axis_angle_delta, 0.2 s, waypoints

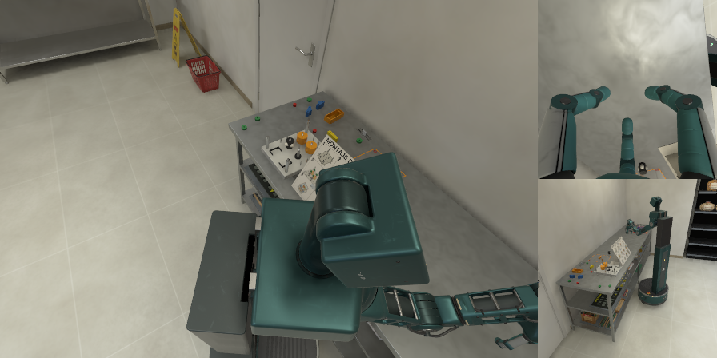R 653 0 174, 0 0 -100, -93 38 0, 59, tips 0 -38 153, 33 19 152, -33 19 152. Base. Camera -46 -154 1005, -1 61 -79, 100 6 3

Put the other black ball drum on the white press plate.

position: -0.2 -0.1 0.0; rotation: 0.20 -0.97 -0.13 0.1; gripper: 5.9; thumb: 0.0 0.0 -0.1; index: 0.0 0.0 0.0; middle: 0.0 0.0 0.0
base: 0.3 0.0 2.3
